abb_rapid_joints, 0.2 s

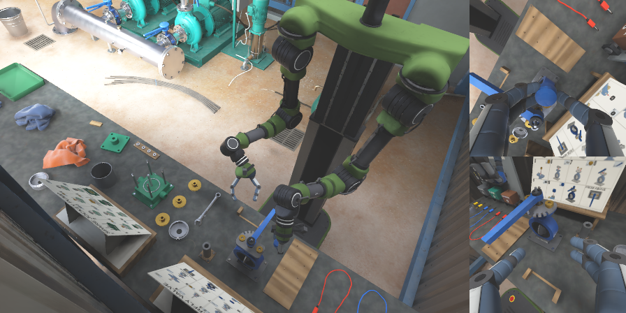R joints 18 -16 112 65 -102 25, 448 -137 1046, 65 50 -57, 60 -80 0, 69, tips 0 -44 145, 12 43 146, -12 43 147. L joints -22 13 105 -32 -92 -133, 551 95 1092, 0 1 -100, 84 55 1, 23, tips 0 20 145, 12 -20 146, -12 -21 146. Torso joints 805. Base. Camera 1039 209 2207, -51 -35 -79, -61 79 3
T_ROB_R: MoveAbsJ [17.6,-16.2,112.1,64.8,-101.9,25.0], vmax, fine, tool0;
T_ROB_R: g_MoveTo 69.3;
T_ROB_R: Set_thumb [0.0,-43.6,145.2];
T_ROB_R: Set_index [11.5,42.7,146.4];
T_ROB_R: Set_middle [-11.5,42.9,146.9];
T_ROB_L: MoveAbsJ [-22.1,13.0,104.6,-32.3,-91.6,-133.5], vmax, fine, tool0;
T_ROB_L: g_MoveTo 23.4;
T_ROB_L: Set_thumb [0.0,19.9,144.5];
T_ROB_L: Set_index [11.5,-19.8,146.1];
T_ROB_L: Set_middle [-11.5,-21.4,146.2];
Set_torso [805.3];
Set_base [0.0,0.0,0.0];

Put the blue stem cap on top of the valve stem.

T_ROB_R: MoveAbsJ [17.7,-16.3,112.2,64.8,-102.0,25.0], vmax, fine, tool0;
T_ROB_R: g_MoveTo 69.7;
T_ROB_R: Set_thumb [0.0,-43.7,145.1];
T_ROB_R: Set_index [11.5,43.5,146.2];
T_ROB_R: Set_middle [-11.5,43.2,146.9];
T_ROB_L: MoveAbsJ [-27.4,20.5,95.5,-34.2,-92.5,-129.0], vmax, fine, tool0;
T_ROB_L: g_MoveTo 8.9;
T_ROB_L: Set_thumb [0.0,2.1,137.6];
T_ROB_L: Set_index [11.5,-6.5,141.7];
T_ROB_L: Set_middle [-11.5,-7.0,141.3];
